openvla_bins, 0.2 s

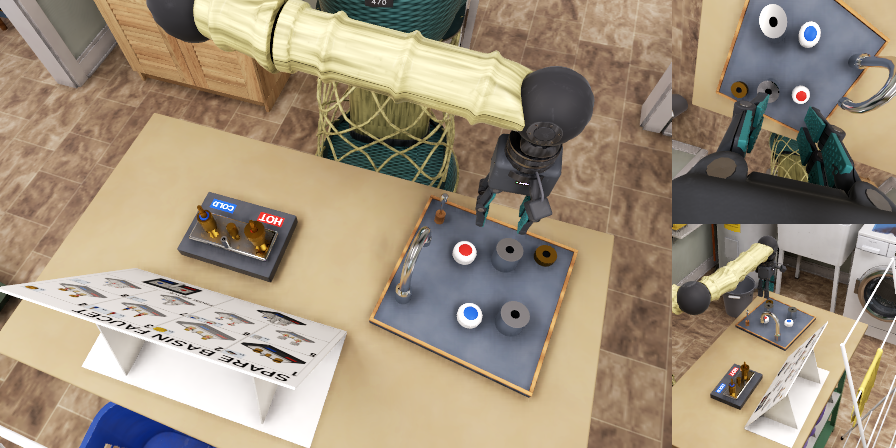R 258 -20 756, 7 49 87, -96 -19 19, 50. Camera 834, -7 -49 -87

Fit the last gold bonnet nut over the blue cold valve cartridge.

161 139 142 127 117 107 113
